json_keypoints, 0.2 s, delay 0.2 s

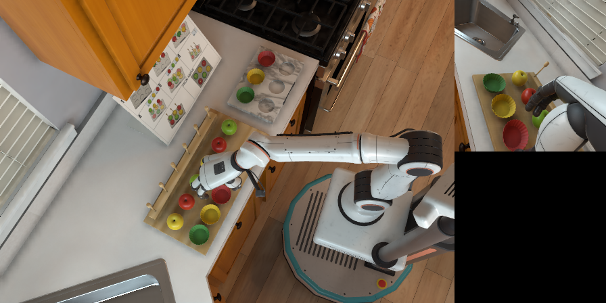R 535 166 89, 2 2 -100, 87 49 2, 78, tips 21 17 177, 34 116 178, 9 116 178, -14 57 94, -30 55 84. Base. Camera 274 475 1460, 19 -30 -93, -93 -35 -8
{"arm": {"points": [532.5, 164.3, 209.0, 491.7, 142.2, 87.9, 577.3, 190.1, 90.1], "thumb": [20.8, 16.9, 176.6], "index": [34.0, 116.2, 178.2], "middle": [9.3, 116.4, 178.1], "ring": [-13.9, 57.2, 94.1], "little": [-30.0, 55.3, 84.4]}, "base": [0.0, 0.0, 0.000]}

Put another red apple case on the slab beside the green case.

{"arm": {"points": [532.8, 164.7, 169.1, 491.7, 142.5, 48.1, 577.4, 190.5, 50.1], "thumb": [20.9, 16.1, 176.6], "index": [34.0, 116.5, 178.2], "middle": [9.3, 116.5, 178.1], "ring": [-14.0, 57.3, 93.7], "little": [-29.7, 55.2, 84.4]}}
